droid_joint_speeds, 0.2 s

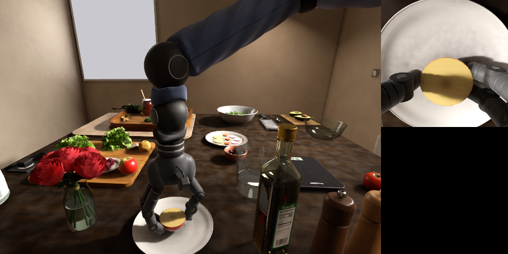R joints 105 31 -121 119 -63 0 104, 638 -124 967, -1 1 -100, 34 94 0, 52, tips 0 -38 176, 15 37 178, -15 37 178. Torso joints 805. Camera 307 98 1334, 72 -61 -31, -65 -76 -1

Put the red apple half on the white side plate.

[0.00, 0.00, 0.00, 0.00, 0.00, 0.00, 0.00, 0.75, 0.000, -0.046, 0.010, 0.000, 0.024, 0.005, 0.000, 0.025, 0.005, 0.000]
